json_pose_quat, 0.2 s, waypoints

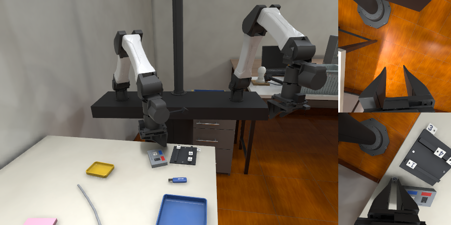R 394 -32 799, -4 -1 -100, 93 36 -4, 14. L 329 396 898, 0 -1 -100, -36 93 -1, 45. Camera 1102 73 1250, -91 -10 -41, -10 99 -3
{"right": {"position": [0.394, -0.032, 0.799], "rotation": [0.013, -0.567, -0.824, 0.013], "gripper": 0.014}, "left": {"position": [0.329, 0.396, 0.898], "rotation": [0.001, -0.181, 0.984, -0.003], "gripper": 0.045}}

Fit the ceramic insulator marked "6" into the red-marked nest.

{"right": {"position": [0.414, -0.030, 0.819], "gripper": 0.013}, "left": {"position": [0.328, 0.396, 0.898], "rotation": [-0.001, -0.180, 0.984, -0.005]}}
